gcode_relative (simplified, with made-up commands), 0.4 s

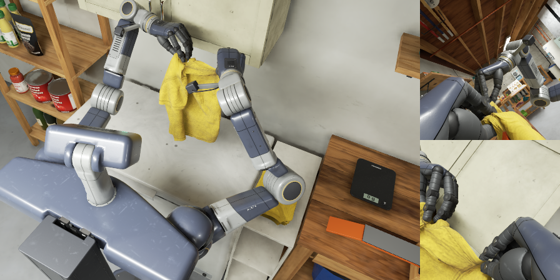R 512 -89 591, 58 30 -76, 68 34 65, 0, tips 14 42 125, 22 51 126, 2 48 125, -13 47 121, -27 49 109. L 506 41 581, -17 -73 -67, 15 65 -75, 0, tips 13 -39 124, 22 -52 126, 3 -54 126, -13 -49 122, -28 -51 110. Base. Camera -224 -374 1211, 59 24 -77, 44 -90 5

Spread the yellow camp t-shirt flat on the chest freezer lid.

T2 G91 G1 X0.0 Y0.0 Z0.0 A0.0 B0.0 C0.0 S48.7
T2 M100 (thumb) -1.7 39.6 7.1
T2 M100 (index) -0.5 -31.8 2.5
T2 M100 (middle) 0.2 -21.8 1.0
T2 M100 (ring) 0.9 -18.0 -1.0
T2 M100 (little) 1.3 -20.8 -1.4
